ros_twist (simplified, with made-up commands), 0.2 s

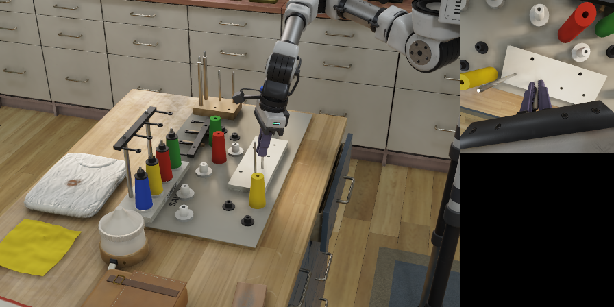R 604 221 81, 17 9 -98, 51 -86 1, 6. Base. Camera 234 1516 897, 28 -80 -52, -95 -33 -1

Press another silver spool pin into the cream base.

twist: {linear: {x: -0.001, y: -0.001, z: -0.050}, angular: {x: 0.00, y: 0.00, z: 0.00}}
gripper: {position: 0.001}
cmd_vel: {linear: {x: 0.000, y: 0.000}, angular: {z: 0.00}}
